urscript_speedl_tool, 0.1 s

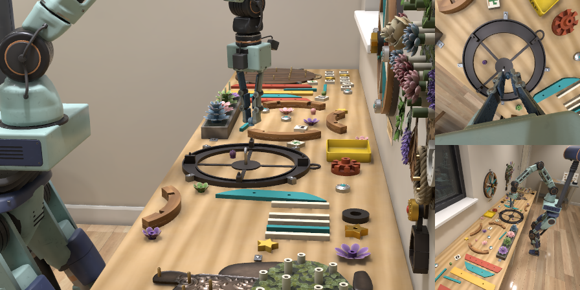R 75 429 1684, 3 100 4, 81 0 -58, 16. Base. Camera 1368, -1 29 96, 100 3 0

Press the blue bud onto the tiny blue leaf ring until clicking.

speedl(in_tool([0.152, -0.188, -0.003, -0.01, -0.05, 0.16]), a=5)
rq_move(236)
set_base([0.000, 0.000, 0.00])
